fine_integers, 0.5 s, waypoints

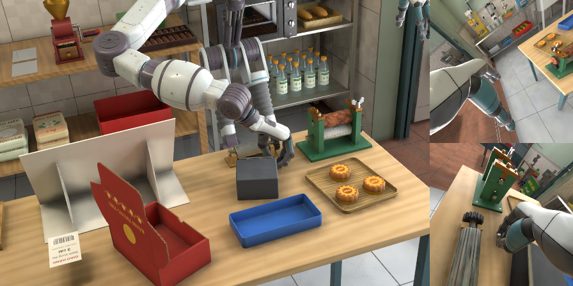R 709 -158 28, 0 0 -100, 41 91 0, 5, tips 22 45 153, 30 70 154, 6 71 155. L 546 422 299, 0 0 -100, -100 0 0, 119, tips 21 14 152, 30 -130 154, 6 -130 154. Base. Camera 2026 -712 959, -83 23 -51, 31 95 -9
70857,-15793,2774,-6582,-30711,60,514,2171,4500,15282,2999,7005,15429,588,7104,15479,54571,42236,29907,22216,-22203,-16,11900,2138,1351,15194,2994,-12958,15360,578,-13010,15449,0,0,0

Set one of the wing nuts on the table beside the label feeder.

70890,-15794,2424,-6564,-30747,114,0,2297,5583,14979,2903,6385,15210,586,6639,15252,54560,42252,29958,22216,-22208,-5,11900,2138,1351,15194,2994,-12959,15360,578,-13010,15449,1,3,2
